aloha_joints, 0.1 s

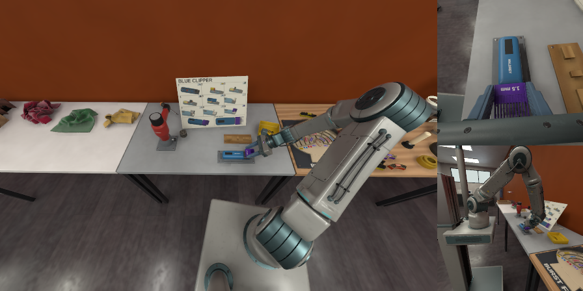R joints 38 48 31 118 33 41 40, 462 70 60, -10 72 -68, 99 15 1, 48. Torso joints 546. Base. Camera -4 162 729, 58 9 -81, 16 -99 0
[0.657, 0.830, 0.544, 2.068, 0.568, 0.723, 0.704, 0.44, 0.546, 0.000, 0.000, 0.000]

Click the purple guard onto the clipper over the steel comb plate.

[0.659, 0.835, 0.546, 2.073, 0.575, 0.711, 0.702, 0.35, 0.546, 0.000, 0.000, 0.000]
